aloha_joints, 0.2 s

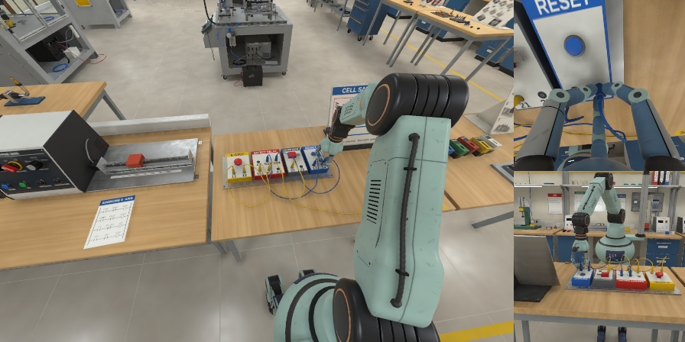R joints 20 41 87 3 45 108, 518 -196 72, 0 -1 -100, -64 -77 0, 11, tips 0 -13 146, 12 6 146, -13 6 147. Torso joints 275. Base. Camera 45 200 715, 58 -8 -81, -14 -99 0
[0.346, 0.712, 1.516, 0.056, 0.778, 1.888, 0.08, 0.000, -0.013, 0.146, 0.012, 0.006, 0.146, -0.013, 0.006, 0.147, 0.275, 0.000, 0.000, 0.000]

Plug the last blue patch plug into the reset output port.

[0.348, 0.677, 1.518, 0.054, 0.810, 1.889, 0.18, 0.000, -0.023, 0.146, 0.020, 0.011, 0.146, -0.021, 0.012, 0.146, 0.275, 0.000, 0.000, 0.000]
